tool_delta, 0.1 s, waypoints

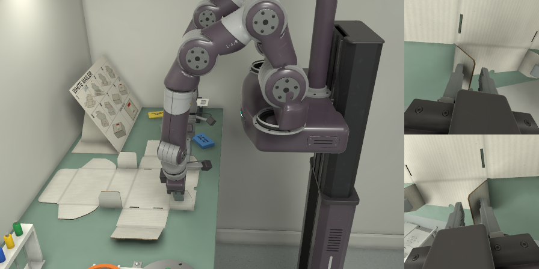R -69 740 1174, -3 91 -42, 7 42 90, 30. L -83 740 979, 2 91 41, 6 -42 91, 30. Base. Camera 1650, -1 48 88, 100 2 0

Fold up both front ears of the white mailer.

R497486517501500500499 L502514517501499501499 B501500500
